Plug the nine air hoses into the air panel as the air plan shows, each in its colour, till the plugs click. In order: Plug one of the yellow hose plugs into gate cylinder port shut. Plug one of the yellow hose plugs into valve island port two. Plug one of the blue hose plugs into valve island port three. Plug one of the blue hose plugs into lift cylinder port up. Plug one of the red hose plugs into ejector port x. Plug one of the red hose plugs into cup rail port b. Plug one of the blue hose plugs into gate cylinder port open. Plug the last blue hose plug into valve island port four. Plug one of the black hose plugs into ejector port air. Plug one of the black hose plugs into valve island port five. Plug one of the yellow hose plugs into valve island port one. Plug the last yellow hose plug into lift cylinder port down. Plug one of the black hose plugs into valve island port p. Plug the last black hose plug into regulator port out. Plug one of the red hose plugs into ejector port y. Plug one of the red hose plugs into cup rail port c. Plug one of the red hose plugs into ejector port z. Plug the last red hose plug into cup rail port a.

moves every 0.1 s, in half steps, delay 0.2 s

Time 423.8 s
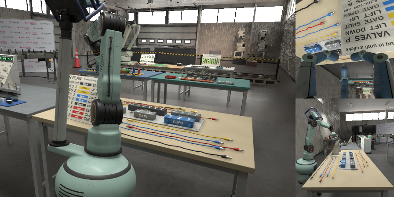C515 R441555576532592523468487594033t500475632i521512633m479512632e463486486

hold
B502498500
B502498500
B503498500
B503498500
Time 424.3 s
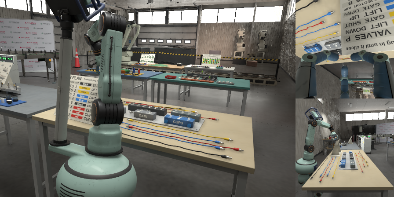C515 R442555577531592523468487594033t500475632i521512633m479512632e464486487

B503498501
B503498501
B504497500
B504497500
B504497500
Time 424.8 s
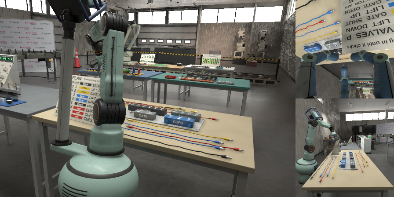C515 R444555578531592523468487594033t500475632i521512633m479512632e466486488

B504497500
B504497500
B505497500
B505497500
B504497500
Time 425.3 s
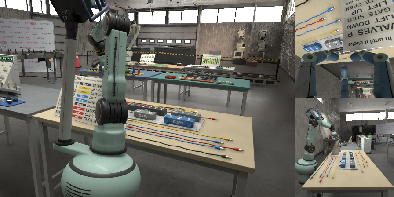C515 R447555579531592523468487594033t500475632i521512633m479512632e468486489

B504497500
B504497500
B504497500
B504497500
B504497500
